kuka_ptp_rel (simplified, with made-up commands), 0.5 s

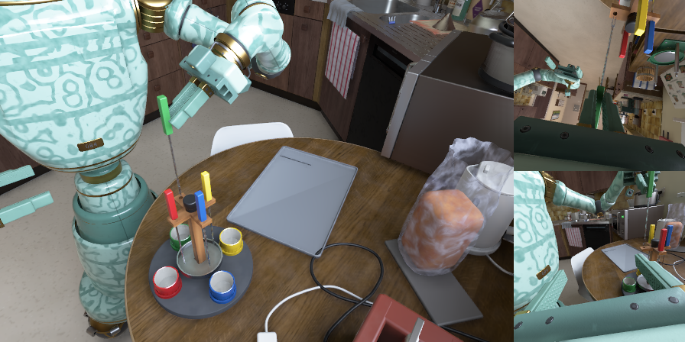R joints 30 48 -35 107 -68 79 -110, 376 -107 262, -22 97 -7, 97 22 11, 110. L joints 61 47 -32 110 131 -90 -3, 478 134 379, 12 -82 -56, 99 15 -1, 11. Torso joints 327. Base. Camera 938 8 648, -65 41 -64, 52 85 1

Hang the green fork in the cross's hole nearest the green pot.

L: PTP_REL {A1 -2.35, A2 0.15, A3 0.29, A4 0.51, A5 -1.31, A6 1.09, A7 -1.64}
L: GRIP(0.0)
